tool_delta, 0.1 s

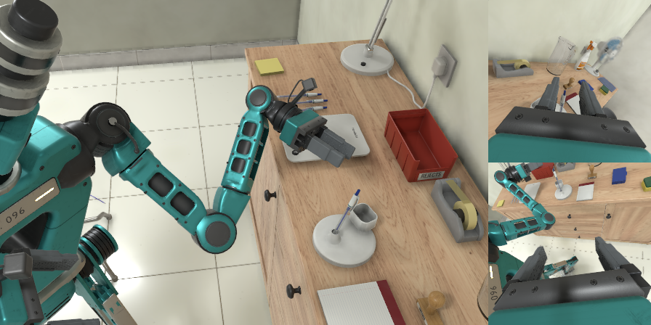R -227 618 370, 61 66 43, 45 16 -88, 94. L 203 698 734, 76 14 -63, -58 -29 -76, 40. Camera 910, 1 70 71, 100 -1 0

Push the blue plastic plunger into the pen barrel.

R500500500 L502501492500500500500
